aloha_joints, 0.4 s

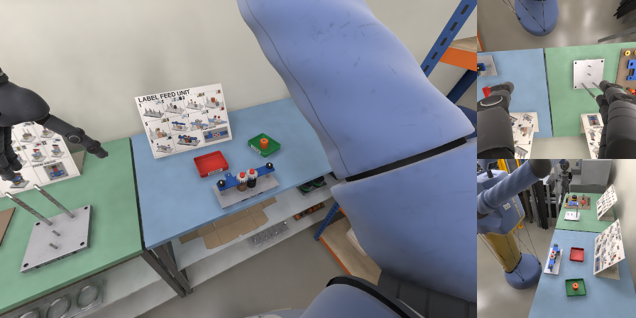R joints 120 -4 -91 96 -83 29 102, 574 278 362, 0 0 -100, 0 100 0, 152, tips 0 -92 177, 15 90 178, -15 90 178. Torso joints 704. Base. Camera 135 -27 674, 68 -23 -70, -32 -95 0
[2.090, -0.072, -1.586, 1.680, -1.452, 0.506, 1.778, 1.00, 0.000, -0.092, 0.177, 0.015, 0.090, 0.178, -0.015, 0.090, 0.178, 0.704, 0.000, 0.000, 0.000]

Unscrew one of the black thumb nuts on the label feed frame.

[2.195, 0.041, -1.788, 1.866, -1.201, 0.539, 1.893, 0.85, 0.000, -0.076, 0.176, 0.015, 0.073, 0.178, -0.015, 0.073, 0.178, 0.703, 0.000, 0.000, 0.000]
